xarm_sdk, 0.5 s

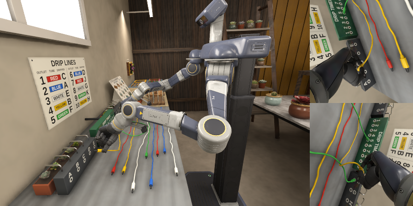R 602 -131 86, 52 -50 -69, 53 82 -20, 2, tips 18 34 106, 18 58 108, 7 45 62, -10 43 56, -22 42 51. L 600 326 84, 48 53 -70, -53 81 25, 1, tips 18 -35 106, 18 -58 108, 7 -45 62, -10 -43 56, -22 -42 50. Base. Camera 347 846 458, 3 -95 -30, -100 -2 -4
right.set_servo_cartesian([601.6, -131.4, 86.3, -163.5, 44.1, 159.0])
right.set_gripper_position(16)
right.move_thumb(17.7, 34.5, 106.5)
right.move_index(18.3, 57.8, 108.2)
right.move_middle(6.6, 44.8, 62.4)
right.move_ring(-10.1, 43.5, 55.7)
right.move_little(-22.4, 41.7, 50.7)
left.set_servo_cartesian([600.4, 325.9, 83.7, 160.2, 42.2, -160.6])
left.set_gripper_position(10)
left.move_thumb(17.8, -35.4, 106.3)
left.move_index(18.2, -57.8, 108.2)
left.move_middle(6.5, -45.2, 62.1)
left.move_ring(-9.8, -43.0, 55.8)
left.move_little(-22.4, -41.7, 50.4)
base.move(0.0, 0.0, 0.0)

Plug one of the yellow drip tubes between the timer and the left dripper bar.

right.set_servo_cartesian([603.2, -22.7, 85.0, -158.5, 41.8, 183.3])
right.set_gripper_position(0)
right.move_thumb(20.8, 55.7, 92.7)
right.move_index(23.3, 38.9, 94.2)
right.move_middle(6.6, 44.8, 62.3)
right.move_ring(-10.2, 43.1, 55.6)
right.move_little(-21.3, 41.7, 51.0)
left.set_servo_cartesian([605.7, 370.1, 74.6, 163.6, 41.8, -179.3])
left.set_gripper_position(0)
left.move_thumb(20.1, -49.3, 98.8)
left.move_index(21.1, -44.6, 99.8)
left.move_middle(6.5, -45.6, 62.2)
left.move_ring(-9.9, -43.1, 55.7)
left.move_little(-22.1, -41.7, 50.3)
